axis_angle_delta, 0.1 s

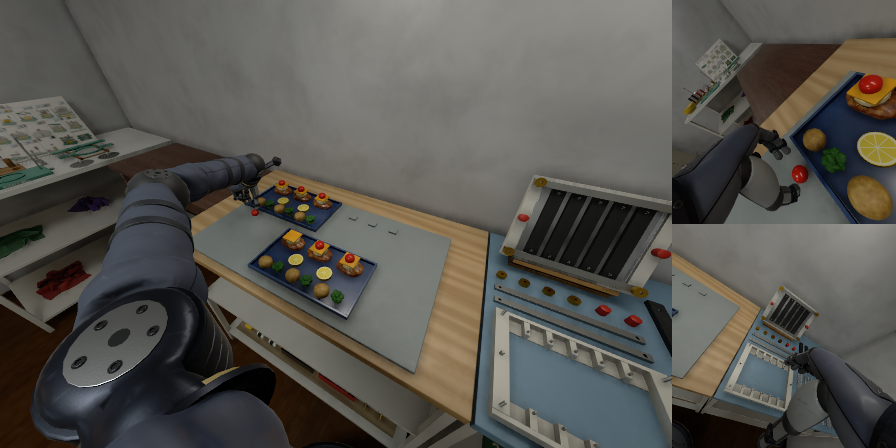R 334 -153 370, 0 0 -100, 100 0 0, 96, tips 15 -12 123, 21 106 124, 4 106 125, -13 107 122, -28 104 102. L 458 778 61, 0 0 -100, 1 -100 0, 43, tips 15 -18 125, 24 -76 126, 6 -76 125, -10 -41 66, -21 -39 59. Base. Camera 114 56 562, 59 50 -63, 65 -76 0

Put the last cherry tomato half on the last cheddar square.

right position: 0.0 0.0 0.0
left position: 0.0 0.0 -1.9; rotation: 0.33 0.73 -0.60 0.1; gripper: 3.2; thumb: 0.0 -0.6 0.0; index: 0.0 0.7 0.0; middle: 0.0 0.5 0.0; ring: 0.0 0.0 -0.1; little: 0.1 0.0 -0.1
base: 0.0 0.0 0.0
